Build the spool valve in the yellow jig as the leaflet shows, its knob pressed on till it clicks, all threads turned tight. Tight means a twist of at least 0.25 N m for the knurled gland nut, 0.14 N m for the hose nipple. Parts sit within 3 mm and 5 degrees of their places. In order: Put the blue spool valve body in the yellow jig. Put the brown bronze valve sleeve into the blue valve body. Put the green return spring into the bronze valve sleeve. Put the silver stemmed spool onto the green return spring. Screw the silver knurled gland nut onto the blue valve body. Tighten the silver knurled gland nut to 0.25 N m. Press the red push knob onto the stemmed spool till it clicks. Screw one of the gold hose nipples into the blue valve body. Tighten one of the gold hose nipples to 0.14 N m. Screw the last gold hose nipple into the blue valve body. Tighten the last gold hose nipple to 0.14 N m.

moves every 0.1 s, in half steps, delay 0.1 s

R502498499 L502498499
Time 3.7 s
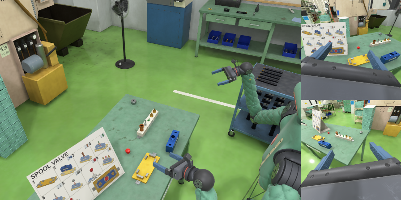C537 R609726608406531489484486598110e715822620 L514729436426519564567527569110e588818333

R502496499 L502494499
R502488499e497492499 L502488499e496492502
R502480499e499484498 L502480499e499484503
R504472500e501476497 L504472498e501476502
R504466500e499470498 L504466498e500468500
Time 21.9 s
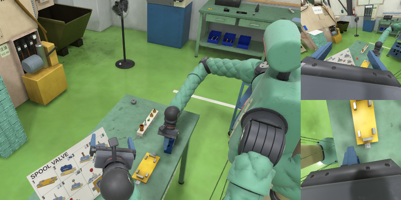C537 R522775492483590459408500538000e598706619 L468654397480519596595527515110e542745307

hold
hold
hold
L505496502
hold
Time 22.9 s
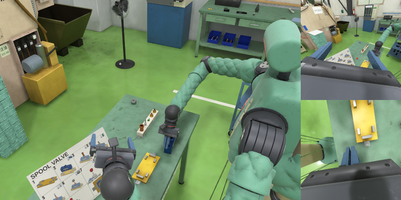C537 R523775495484590459407500537014e600705620 L467654397480519596595527515110e542745307

R529488571498496501540
R534486581498494501524e570456537
R537486587500492500500e572452536
R534488581500494500500e571460529
R527504567500494500500e556476519
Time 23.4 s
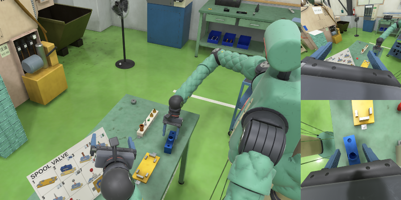C537 R532772518486590458405500532068e622693631 L468654397480519596595527515110e542745307

R520520544e533492508
R510526520500498500500
R503520501
R501510497
R502502499
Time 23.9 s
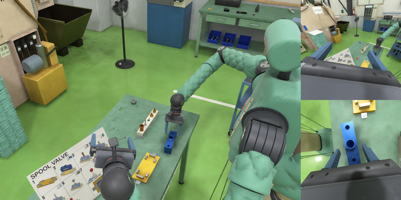C537 R534777523487589457405500530068e627693632 L467654397480519596595527515110e542745307

hold
hold
hold
hold
hold
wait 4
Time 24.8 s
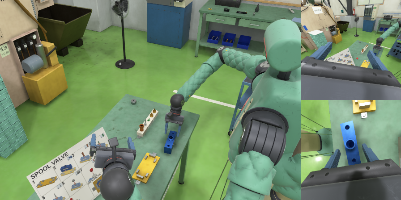C537 R534777523487590457405500530068e627693632 L467654397480519596595527515110e542745307

R500510496
R498522487
R497534481
R496542479
R495538482
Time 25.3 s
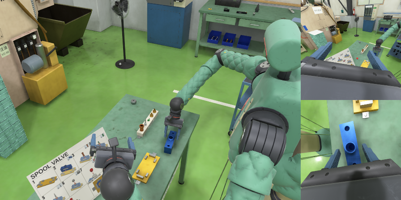C537 R532784520487590457405500530068e623698630 L467654397480519596595527515110e542745307

R497528486
R501514493
hold
hold
R503498501500500500460
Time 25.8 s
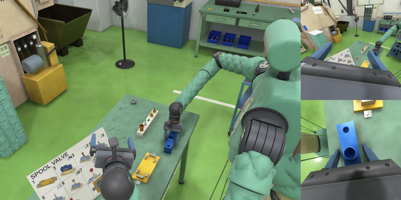C537 R532788518487590457405500530068e622701628 L467654397480519596595527515110e542745307

R503498501500500500460
R503498501500500500460
R503498501500500500460
R503498501500500500490
R503498501500500500490
R503498501500500500490
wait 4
R502484499e490490503
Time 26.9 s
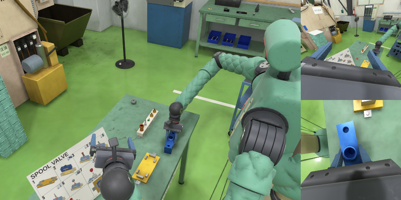C537 R532788518487590458405500530044e622701628 L467654397480519596595527515110e542745307

R501468497
R492442484
R486424467498502501500
R475440437498504501500
R463466413499506503500e411524466
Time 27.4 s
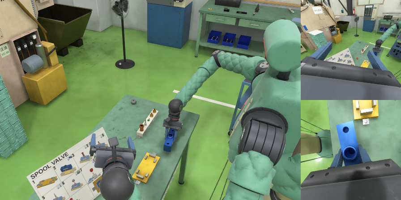C537 R530779514487590458405500531044e618698629 L467654397480519596595527515110e542745307

R460484402500506500500e398536453
R458490403500506500500e401540447
R460494403498506501500e406538442
R460492403498508501500e409538438
R463490409498508501500e414534436
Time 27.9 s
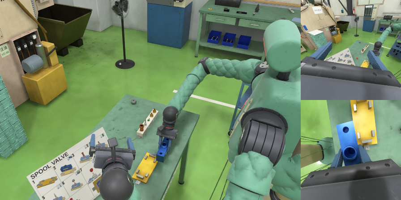C537 R517775486484590459407500537044e589710613 L467654397480519596595527515110e542745307

R469492421499506503500e427528440
R476494443
R487492466500502500500
R495492487
hold
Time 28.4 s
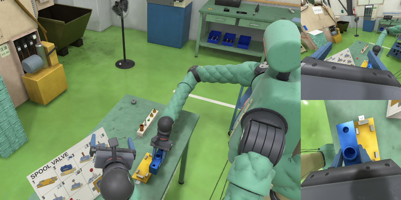C537 R510775470482590460409500541044e577714604 L467654397480519596595527515110e542745307

R504494503498500501500
hold
hold
hold
hold
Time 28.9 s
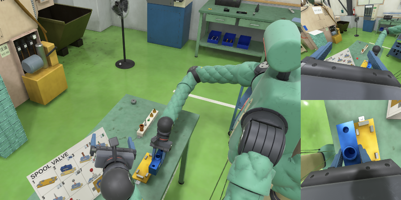C537 R510775469482589459409500541044e577715603 L467654397480519596595527515110e542745307

hold
hold
R495494503
R481496507
R462500510
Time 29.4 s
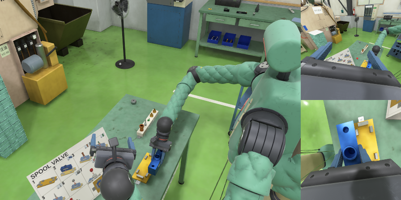C537 R509776470482590459409500541044e577715603 L467654397480519596595527515110e542745307

R451502514
R445504514
R449506514
R470512511e485500488
R489516505e491504491
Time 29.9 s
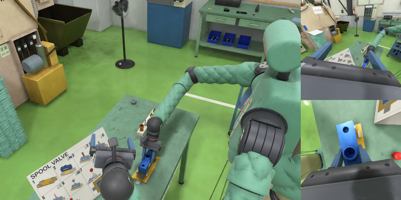C537 R495780473482590459409500541044e572714600 L467654397480519596595527515110e542745307

R501518502e496508491
R504518503e497510490
R504514503e498510492
R503516501e495510489
Re494504492
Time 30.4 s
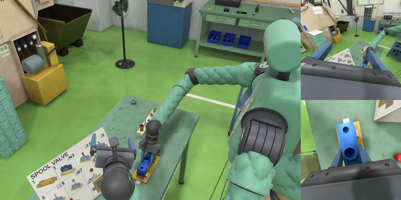C537 R494785473482589459409500541044e573716599 L468654397480519596595527515110e542745307

R503496501
hold
hold
hold
R503498501500500500524
hold
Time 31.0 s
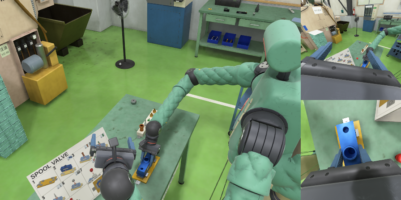C537 R494786473481590460409500541050e573717599 L467654397480519596595527515110e542745307

hold
hold
R503496501
R504486503
R505472506
R508446512
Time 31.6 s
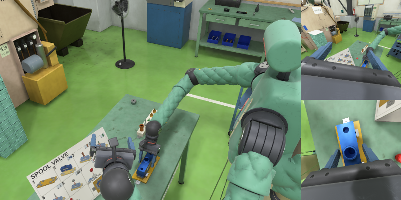C537 R494785473482590460409500541068e573716599 L467654397480519596595527515110e542745307

R510426520500502500479
R508420538498512501500e513460531
R503426559498526501500
R497458582498544501500
R490486601498558501500
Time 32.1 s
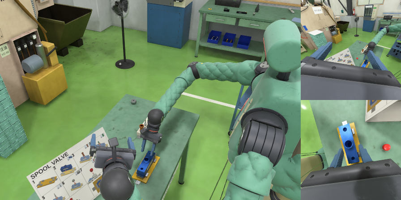C537 R495768481477589461413500550047e577708607 L467654397480519596595527515110e542745307

R489504611498566501500
R488506609498566501500e563514527
R488504609499566503500e558512522
R490504608499566503500e553514516
R490506613499568503500e549514513
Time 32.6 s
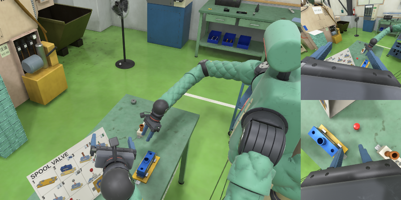C537 R492767510458588479455500589047e596710617 L468654397480519596595527515110e542745307

R490504610501566502500
R493504602501560502500
R494504590501554502500
R498502568501540502500
R500500540501524502500
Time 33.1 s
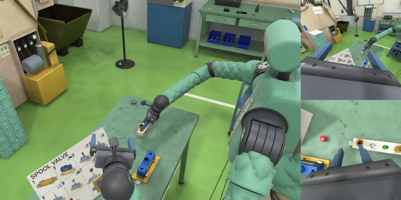C537 R489769540452588507517501599047e609714620 L467654397480519596595527515110e542745307

R501498520501512502500
hold
hold
hold
hold
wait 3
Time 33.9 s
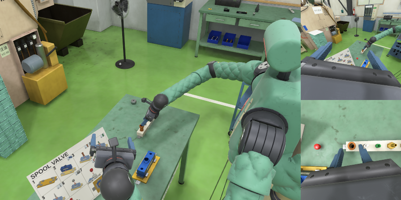C537 R489769544452587511524500597047e610714620 L467654397480519596595527515110e542745307

hold
R498506501
R495516503e486502494
R489528505501500497500
R484534508
R487530506
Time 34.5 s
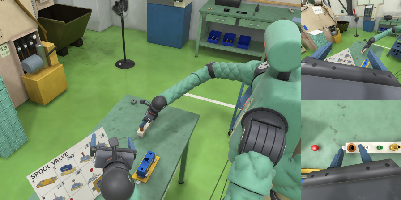C537 R486775544453588512524500597047e608716619 L467654397480519596595527515110e542745307

R493518504
R497506504
R501500502
hold
R503498501500502500480
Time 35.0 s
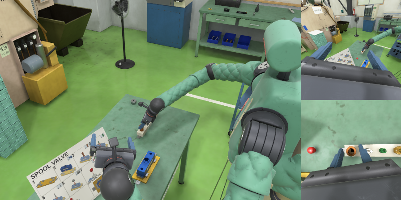C537 R484778545453588512524500597047e608717618 L467654397480519596595527515110e542745307

hold
hold
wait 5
R504496500
hold
hold
